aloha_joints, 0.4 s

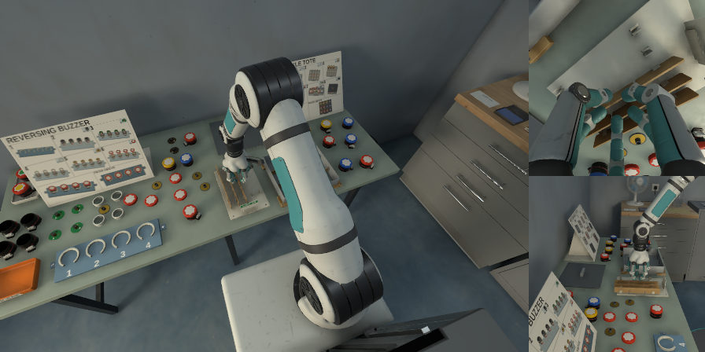R joints -8 47 99 0 34 -85, 598 73 864, 0 0 -100, -5 100 0, 32, tips 0 -23 146, 23 -7 147, 14 20 147, -14 19 147, -23 -7 146. Torso joints 752. Base. Camera 12 164 1687, 54 -19 -82, -33 -95 0
[-0.135, 0.820, 1.733, -0.003, 0.590, -1.480, 0.20, 0.000, -0.023, 0.146, 0.023, -0.007, 0.147, 0.014, 0.020, 0.147, -0.014, 0.019, 0.147, -0.023, -0.007, 0.146, 0.752, 0.000, 0.000, 0.000]

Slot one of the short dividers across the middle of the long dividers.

[-0.134, 0.854, 1.716, -0.003, 0.573, -1.481, 0.20, 0.000, -0.023, 0.146, 0.023, -0.007, 0.146, 0.014, 0.020, 0.147, -0.014, 0.019, 0.147, -0.023, -0.007, 0.146, 0.752, 0.000, 0.000, 0.000]
